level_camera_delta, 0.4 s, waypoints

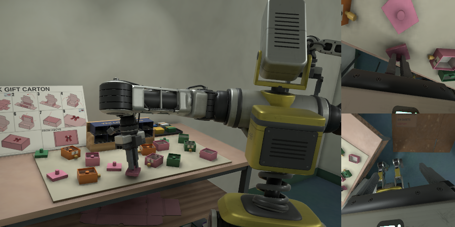R 560 149 1147, 0 100 0, 100 0 -7, 110. L -102 441 961, 19 97 -15, 62 0 78, 12. Base. Camera 490, 2 23 97, 100 -9 0

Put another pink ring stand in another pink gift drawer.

R500500500 L548458577499531500488 B500500500
